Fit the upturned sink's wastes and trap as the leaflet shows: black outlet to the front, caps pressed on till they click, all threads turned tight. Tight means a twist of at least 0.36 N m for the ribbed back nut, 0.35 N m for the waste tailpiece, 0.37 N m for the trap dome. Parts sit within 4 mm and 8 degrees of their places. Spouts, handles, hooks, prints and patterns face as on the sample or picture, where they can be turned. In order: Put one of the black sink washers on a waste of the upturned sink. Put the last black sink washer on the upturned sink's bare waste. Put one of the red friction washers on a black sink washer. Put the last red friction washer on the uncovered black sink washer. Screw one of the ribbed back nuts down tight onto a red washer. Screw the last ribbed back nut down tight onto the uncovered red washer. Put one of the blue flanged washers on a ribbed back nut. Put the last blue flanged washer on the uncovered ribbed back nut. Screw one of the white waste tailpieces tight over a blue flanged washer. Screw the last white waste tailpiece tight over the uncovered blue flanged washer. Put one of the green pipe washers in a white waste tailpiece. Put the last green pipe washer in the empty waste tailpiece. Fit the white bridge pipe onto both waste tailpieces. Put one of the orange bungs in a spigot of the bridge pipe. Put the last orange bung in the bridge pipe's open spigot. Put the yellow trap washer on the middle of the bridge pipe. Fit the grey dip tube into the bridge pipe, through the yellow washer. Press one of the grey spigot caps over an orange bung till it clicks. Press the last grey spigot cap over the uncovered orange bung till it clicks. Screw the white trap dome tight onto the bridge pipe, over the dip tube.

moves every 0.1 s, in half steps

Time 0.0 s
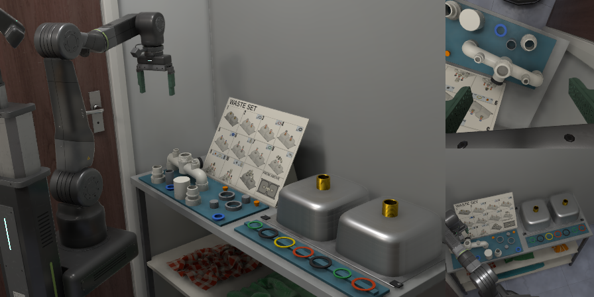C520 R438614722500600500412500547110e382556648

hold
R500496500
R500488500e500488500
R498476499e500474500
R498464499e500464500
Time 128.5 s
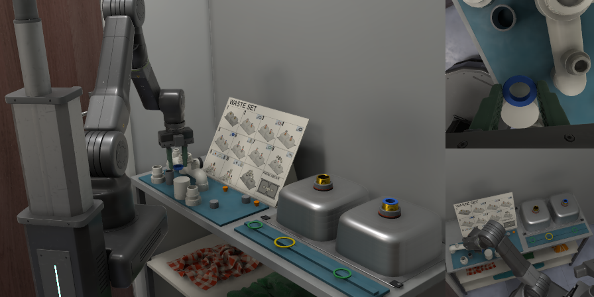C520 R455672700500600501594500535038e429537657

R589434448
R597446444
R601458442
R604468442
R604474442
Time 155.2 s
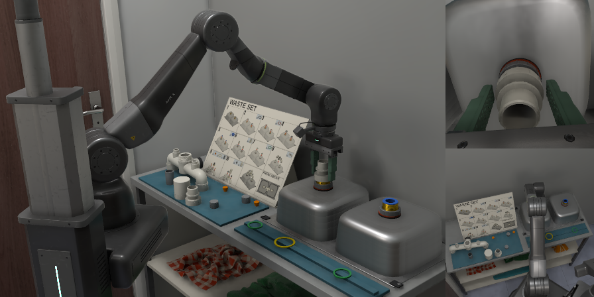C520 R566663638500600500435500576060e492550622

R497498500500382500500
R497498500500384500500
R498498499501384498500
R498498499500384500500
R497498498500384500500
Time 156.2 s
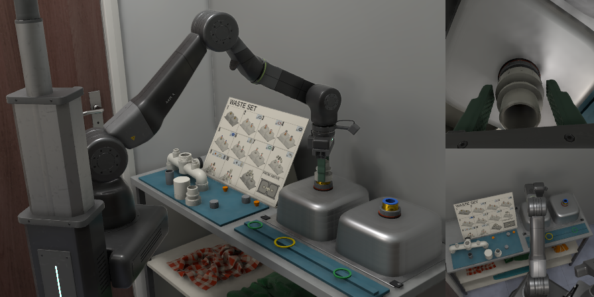C520 R566663638500600499480499402060e492551623

R497498500500392500478
R497498500501434498500
R498498499503478500500
hold
R497498500500500500500
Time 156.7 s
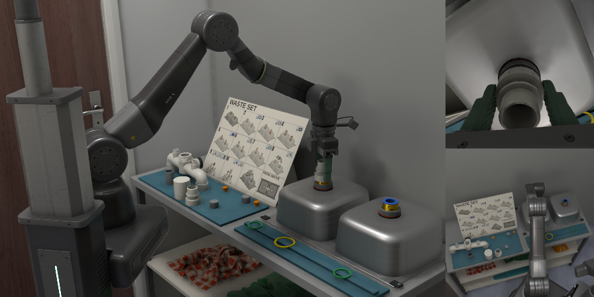C520 R566663638500600500521500402051e492550622

hold
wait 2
R498498499500550500500
R498498499500600500500
R498498499500614500500
R497498500500616500500
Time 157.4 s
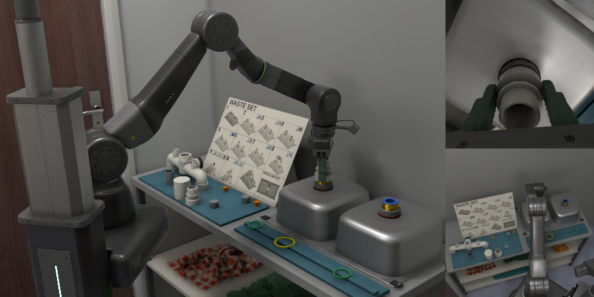C520 R566663638500600500463500407051e492550622

R497498500500616500500
R497498500500616500500
R498498499500616500500
R497498498500616500500
R496498499500616500500
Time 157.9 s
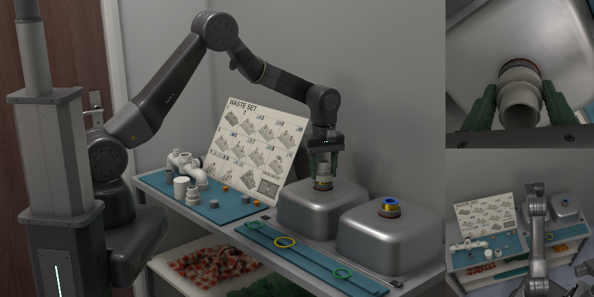C520 R566663638500600500400500493051e492550622

R496498499500618500500
R496498499500618500500
R496498499500616500500
R496498499500616500500
R496498499500616500500
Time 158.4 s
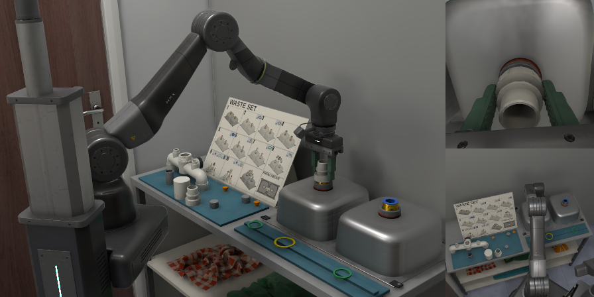C520 R566663638500600500451500587051e492550622

R496498499500616500500
R497498500500616500500
R497498500500616500500
R497498500500616500500
R497498500500616500500
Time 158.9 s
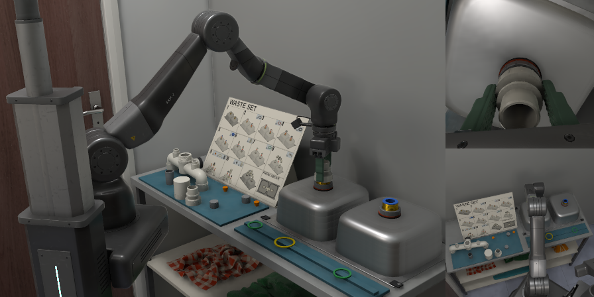C520 R566663638500600500556500583051e492551623

R497498500500616500500
R497498500500616500500
R497498500500616500500
R497498500500618500500
R497498500500618500500
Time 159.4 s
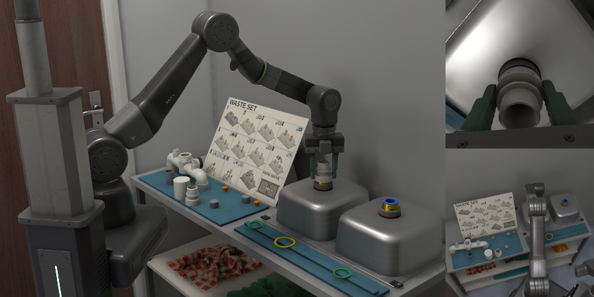C520 R566663638500600500599500485051e492551622

R497498500500616500500
R497498500500608500510
R497498500500566500509
R497498500500522500500
hold
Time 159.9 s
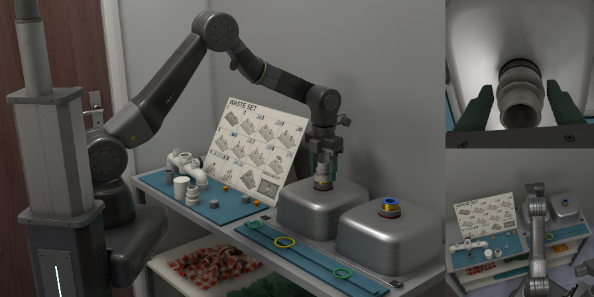C520 R566663638500600500562500422061e492551622

R498498499500492500500
R498498499500450500500
R498498499500406500500
R497498498501388498500
R497498498501384498500
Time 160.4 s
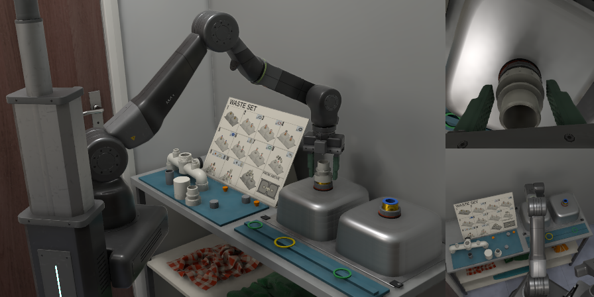C520 R566663638500600500595500470060e492551622

R498498499500382500500
R498498499500384500500
R497498500500384500500
R497498500500384500500
R498498499500384500500
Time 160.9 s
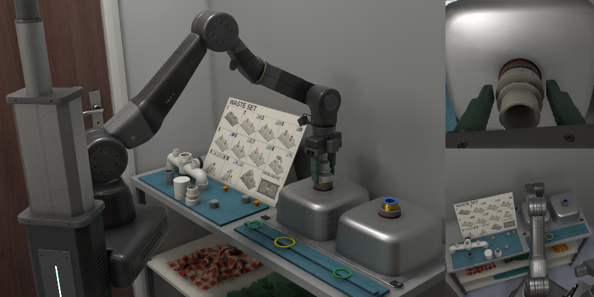C520 R566663638500600500568500573060e492551623

R498498499500384500500
R498498499500384500500
R498498499500384500500
R497498498500384500500
R497498498500384500500
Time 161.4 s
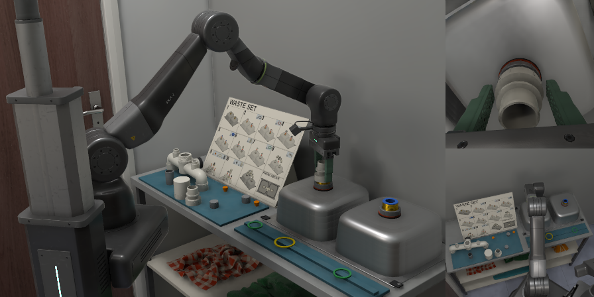C520 R566663638500600500464500593060e492551623

R498498499500384500500
R497498500500384500500
R497500500500384500500
R498498499500384500500
R498498499500382500500
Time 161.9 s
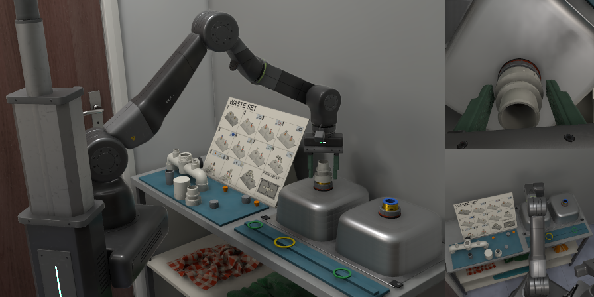C520 R566663638500600500400500509060e492551623

R498498499500382500500
R498498499500384500500
R498498499500384500500
R498498499502384501500
R498498499502384501500
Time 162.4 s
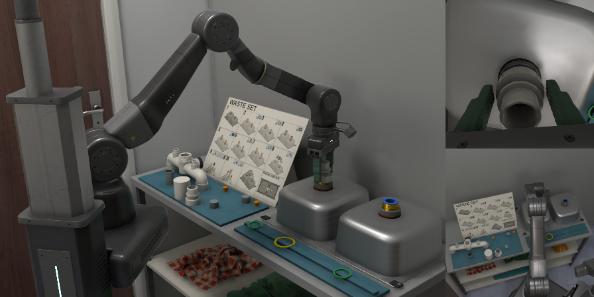C520 R566663638499600500449499414060e492551623

R497498498501384498500
R496498499501392498478
R497498500500434500500
R498498499500478500500
R498498499
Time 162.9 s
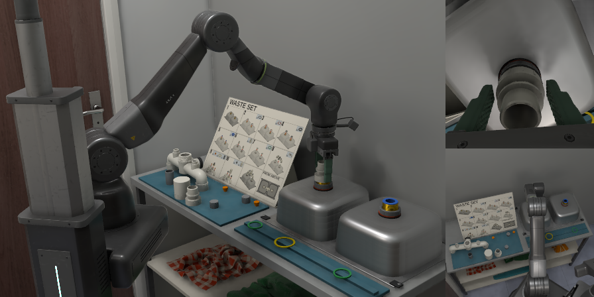C520 R566663638500600500521500402060e492551623

hold
hold
hold
hold
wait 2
R498498499500550500500
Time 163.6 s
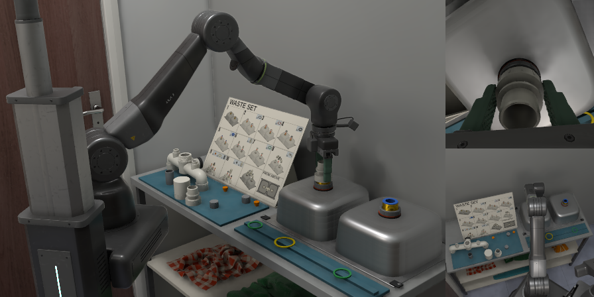C520 R566663638500600500516500401051e492551622

R498498499500600500500
R498498499500614500500
R497498500500614500500
R497498500500616500500
R498498499500616500500
